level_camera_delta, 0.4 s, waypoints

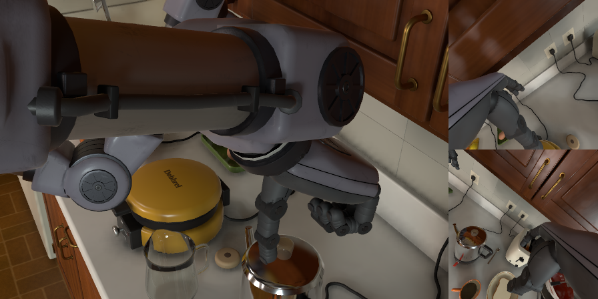R 82 354 397, 0 100 0, 88 0 47, 48, tips 15 2 125, 24 87 126, 5 44 75, -11 40 66, -27 37 60. L 36 421 845, 0 100 0, -88 0 -47, 96, tips 15 12 123, 26 -105 124, 5 -106 125, -16 -106 122, -40 -102 103. Base. Camera 1711, 0 54 84, 100 0 0

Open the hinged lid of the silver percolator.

R500500500500500500482t500513500i499489500m500500500r500500501l500500500 B495505507
